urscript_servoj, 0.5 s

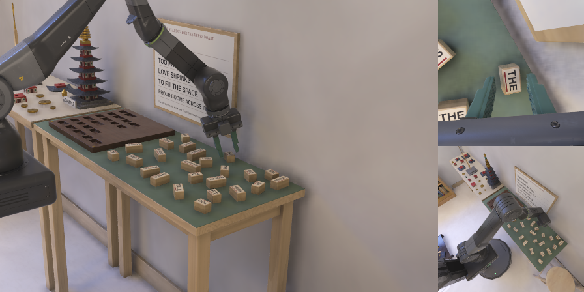R joints 10 58 72 6 31 -80, 689 -165 776, 32 0 -95, 86 -42 28, 39. Torso joints 419. Base. Camera -294 -1294 1324, 60 72 -34, 77 -63 3
servoj([0.1768, 1.0202, 1.2571, 0.1119, 0.5492, -1.3958])
rq_move(166)
set_torso([0.419])
set_base([0.000, 0.000, 0.0000])

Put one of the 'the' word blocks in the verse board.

servoj([0.1758, 1.0464, 1.2407, 0.1133, 0.5418, -1.3963])
set_base([0.000, 0.000, -0.0004])
